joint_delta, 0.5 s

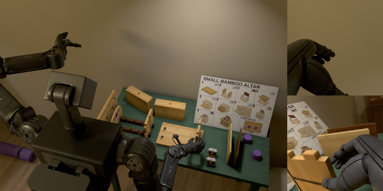R joints -13 12 0 99 -55 -43 140, 489 -367 116, 87 -1 -49, 6 -99 13, 27, tips 12 19 105, 18 59 106, 3 58 106, -11 59 102, -24 59 92. L joints 154 62 -133 130 39 -75 152, 539 273 620, 86 -27 -43, -41 -87 -28, 81, tips 13 10 103, 18 -89 104, 3 -89 105, -11 -90 102, -24 -88 86. Torso joints 847. Base. Camera -416 -428 1342, 66 25 -70, 30 -95 -6

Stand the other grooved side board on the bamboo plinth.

R458508503546504491503500t500500500i500499500m500500500r500500500l500501500 L499500500499500500500500
